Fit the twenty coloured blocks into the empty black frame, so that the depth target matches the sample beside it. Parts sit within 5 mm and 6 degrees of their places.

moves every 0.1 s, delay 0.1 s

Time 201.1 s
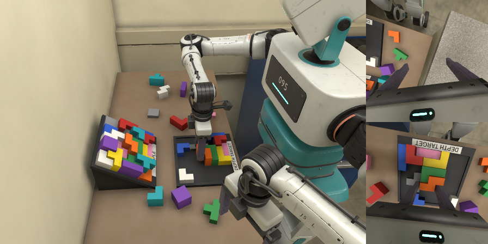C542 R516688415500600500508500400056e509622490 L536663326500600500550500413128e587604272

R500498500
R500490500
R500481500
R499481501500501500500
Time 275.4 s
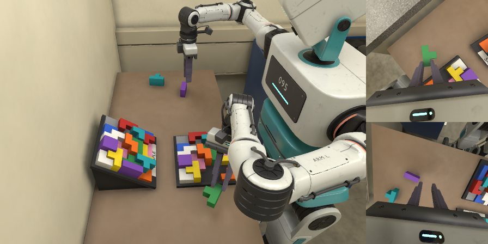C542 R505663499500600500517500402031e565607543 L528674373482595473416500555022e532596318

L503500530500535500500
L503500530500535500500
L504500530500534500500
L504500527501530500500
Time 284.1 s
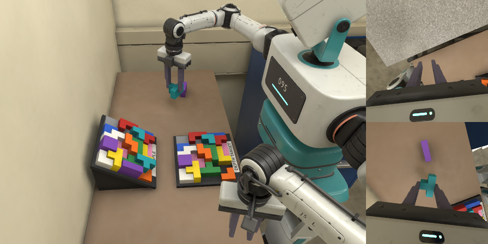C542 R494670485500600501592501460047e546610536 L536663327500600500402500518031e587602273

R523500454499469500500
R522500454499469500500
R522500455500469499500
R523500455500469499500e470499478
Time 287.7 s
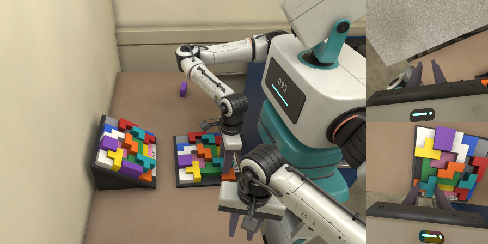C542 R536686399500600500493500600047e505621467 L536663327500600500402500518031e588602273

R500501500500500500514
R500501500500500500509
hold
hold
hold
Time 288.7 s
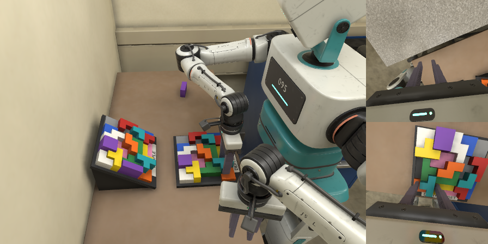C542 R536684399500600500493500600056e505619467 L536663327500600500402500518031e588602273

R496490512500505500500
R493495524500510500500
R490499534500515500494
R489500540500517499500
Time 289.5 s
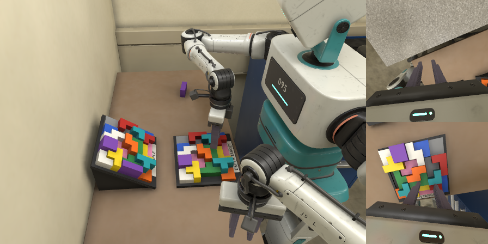C542 R528680428500600499537501593040e513617502 L536663327500600500402500518031e588602273

R488500543501518500500
R487500543501519500500
R487500544501519500500e536491542
R487500544501518500500
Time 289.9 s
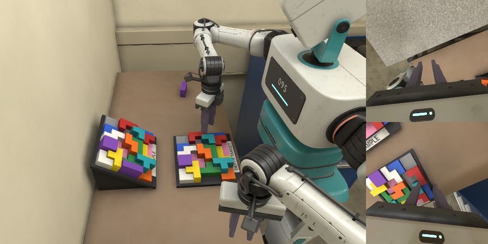C542 R523680445500600499559500581040e528615523 L536663327500600500402500518031e588602273

R488500543500518500497
R488500543501519500497
R487500543501519500500
R487500543501518500500
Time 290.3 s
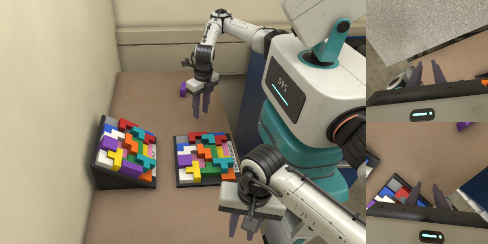C542 R517680464500600499580500560040e546612536 L536663327500600500402500518031e588602273

R487500543501518500500
R487500543501519501500
R487500543500519501500
R487500543500518500500
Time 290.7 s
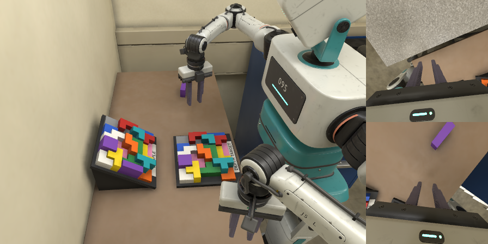C542 R511680483500600500594500535037e561609542 L536663327500600500402500518031e588602273

R488500543501518500500
R488500543501519500500
R487500543501519500500
R488501539501517500500
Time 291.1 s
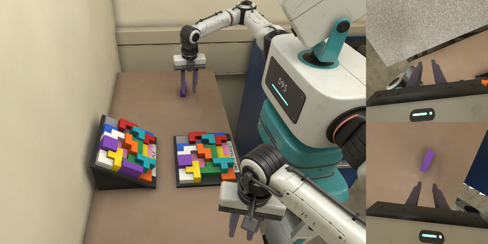C542 R506680503500600499600500507037e569608544 L536663327500600500402500518031e588602273

R490502532501514501500
R494503523501510501500
R497504514500506500500
R498503506
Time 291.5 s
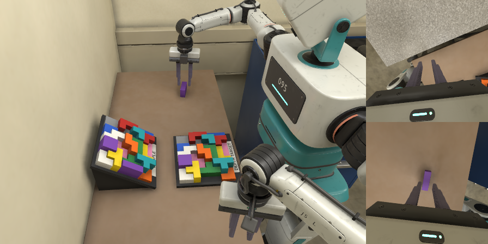C542 R502681516500600500599500487037e571607544 L536663327500600500402500518031e588602273

hold
hold
hold
hold
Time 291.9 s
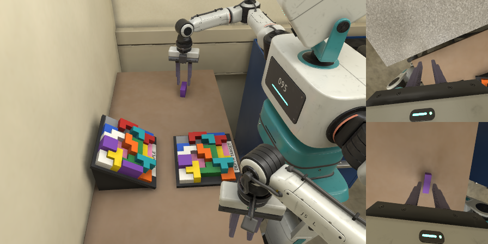C542 R501681516500600500599500486037e571607544 L536663327500600500402500518031e588602273

R499507501
R499515501
R500515501
R501511500
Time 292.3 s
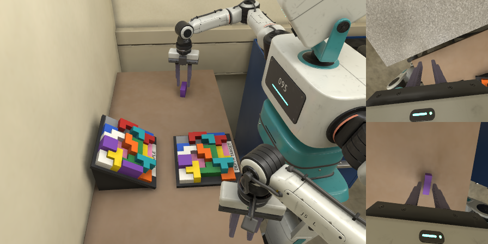C542 R501686517500600500599500486037e570607544 L536663327500600500402500518031e588602273

R500506500
hold
hold
R501500500500500500477
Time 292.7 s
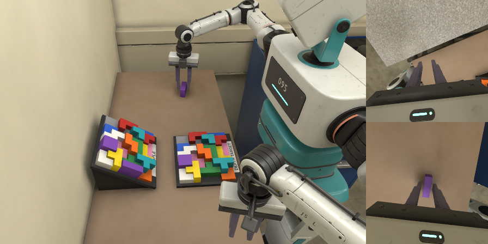C542 R501688517500600500599500486037e570607544 L536663327500600500402500518031e588602273

hold
R500500500
hold
hold
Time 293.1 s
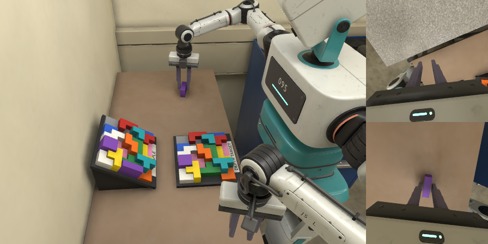C542 R501688517500600500599500486022e570607544 L536663327500600500402500518031e588602273

hold
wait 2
R500488499
R500476497500499500500
R502466488500495500500
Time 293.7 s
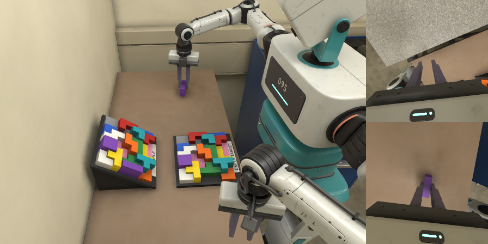C542 R501683516500600500599500487022e571607544 L536663327500600500402500518031e588602273

R504463478500491500500
R506472467500487500500
R507485459500483499500
R508494455500482499500
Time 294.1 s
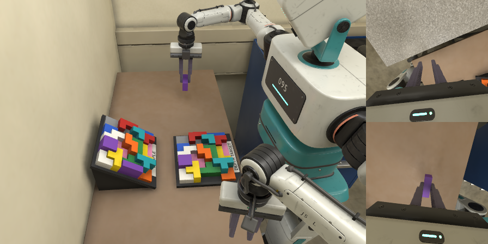C542 R504670502500600500600500507022e567607543 L536663327500600500402500518031e588602273

R508499454500482500500
R508500454500482500500
R508500455499482499500e470502490 Le500500501
R508500455499482499500e468500488
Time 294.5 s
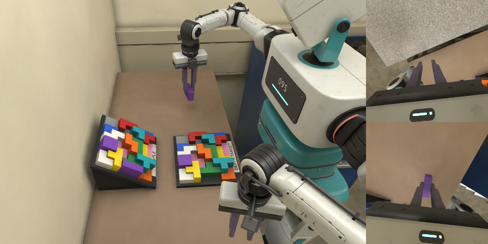C542 R508670482500600501594500534022e555609540 L536663327500600500402500518031e588602273

R508500454499482500500e465500485
R508501454499482500500e463502480
R508500455499482500500e462503476
R508500455499482500500e462503473
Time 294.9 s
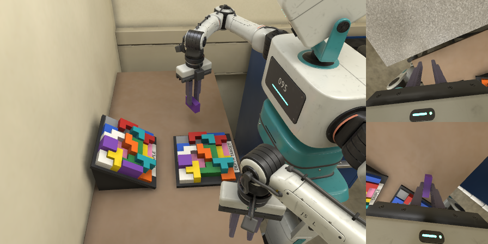C542 R512670459500600500578500562022e538610531 L536663327500600500402500518031e588602273

R508500454499482500500e462504469
R508499454500482500500
R508500455500482500500
R508500455499482500500
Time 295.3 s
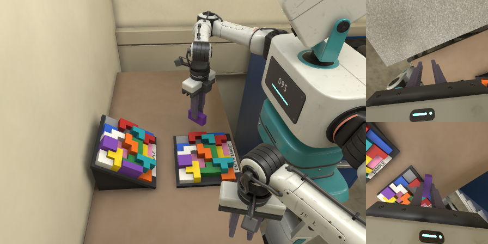C542 R515670441500600501561499579022e521612515 L536663327500600500402500518031e588602273

R508500454499482500500
R508500454499482500500
R508500455499482500500
R508500455499482500500e483497454
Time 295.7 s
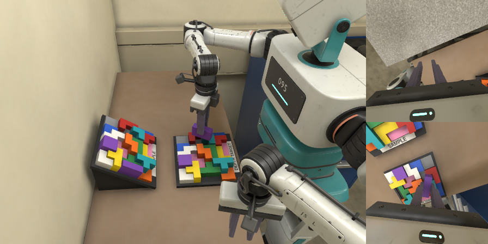C542 R519670421500600501536499593022e509613494 L536663327500600500402500518031e588602273

R507500455499482500500
R507500454499482500500
R508500455499482500500
R508499460499484500500
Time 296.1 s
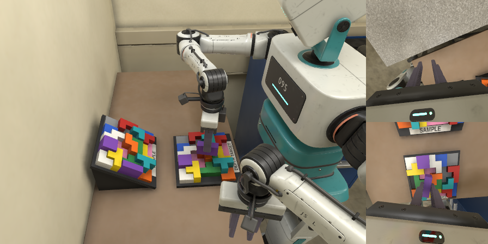C542 R522670400500600501509499600022e505612473 L536663327500600500402500518031e588601273

R506499466499487500500
R504500476499490500500
R502501485499494501500
R501501493
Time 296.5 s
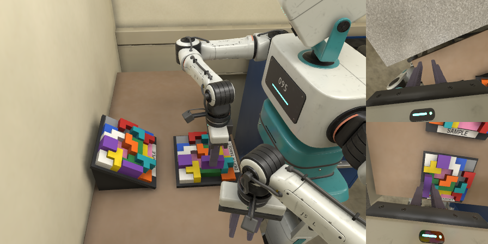C542 R524670389500600500493500600022e505612461 L536663327500600500402500518031e588601273

R500501499
R500501501
hold
hold
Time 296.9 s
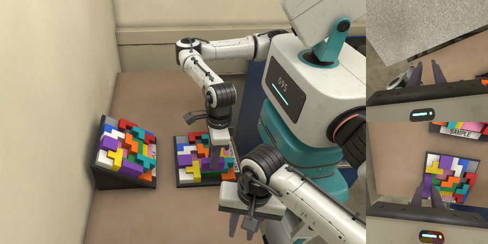C542 R524671389499600500493500600022e505612461 L536663327500600500402500518031e588601273

R500508500
R500514500
R500513500
R500511499
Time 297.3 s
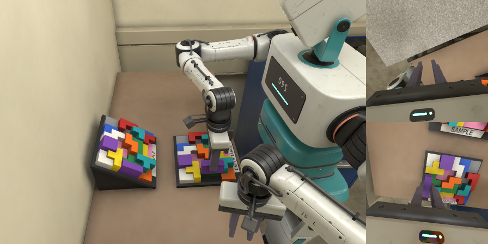C542 R524675389500600500493500600022e505614461 L536663327500600500402500518031e588602273

R500511500
R500512500
R500513500
R500513500
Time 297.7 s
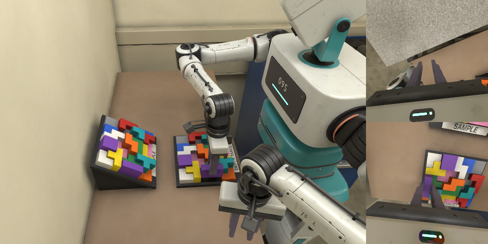C542 R524681389500600500493500600022e505617461 L536663327500600500402500518031e588601273

R500513500
R500513500
R500509500
R500505500
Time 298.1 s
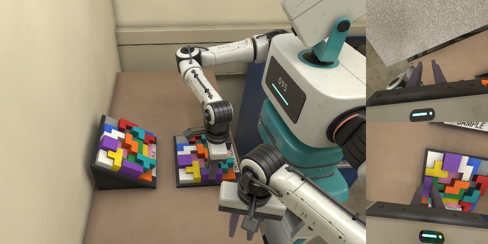C542 R524686389499600500493500600022e505620461 L536663327500600500402500518031e588602273

hold
hold
R500501500500500500514
R500501500500500500509
hold
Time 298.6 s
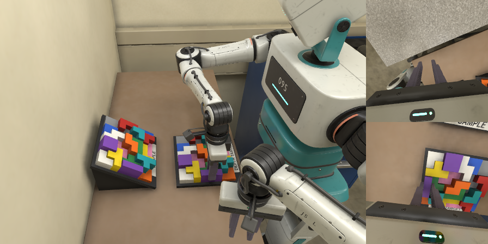C542 R524686389500600500493500600031e505620462 L536663327500600500402500518031e588602273

hold
R500494500
R500482500
R501470502e498482500
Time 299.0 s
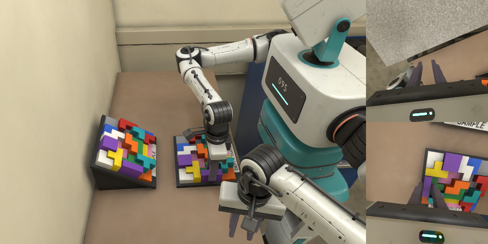C542 R524683389500600500493500600031e505619461 L536663327500600500402500518031e588602273

R501462506e497476505
R502457514
R503455523
R504459529e501471524
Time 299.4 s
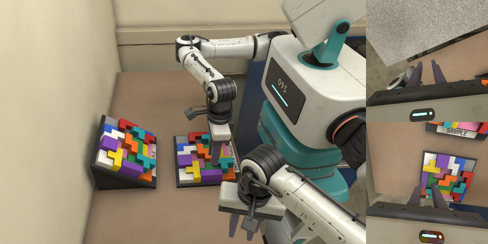C542 R525664395499600499493501600031e504608466 L536663327500600500402500518031e588602273

R505467532e503469529
R505478531e504480530
R505490528501500499500
R504498522
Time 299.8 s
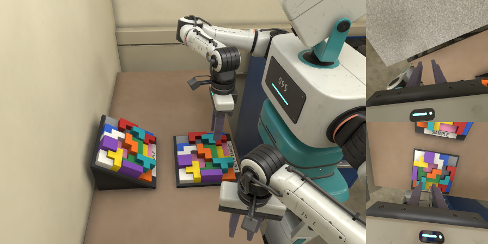C542 R528654409499600499493501600031e506599479 L536663327500600500402500518031e588602273

R502500514
R501500507
R500500503
hold
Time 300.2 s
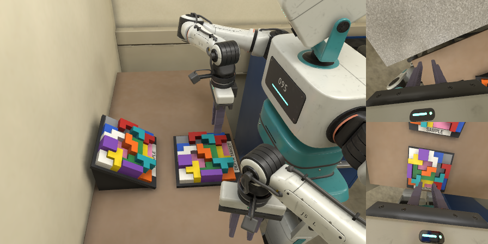C542 R528654412500600500493500600031e506600483 L536663327500600500402500518031e588602273

hold
hold
hold
hold
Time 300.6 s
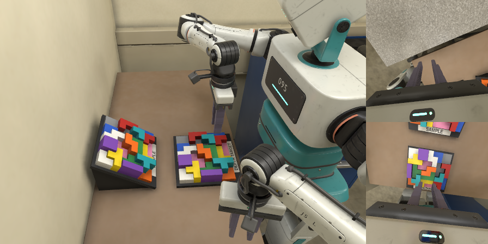C542 R528654412500600500493500600031e506600483 L536663327500600500402500518031e588602273

hold
hold
hold
hold
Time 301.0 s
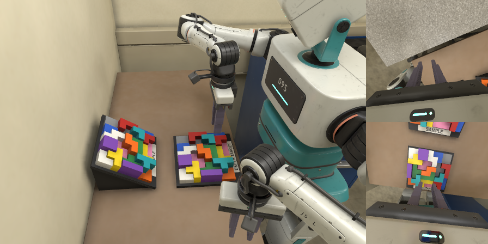C542 R528654412500600500493500600031e506600483 L536663327500600500402500518031e588602273

done
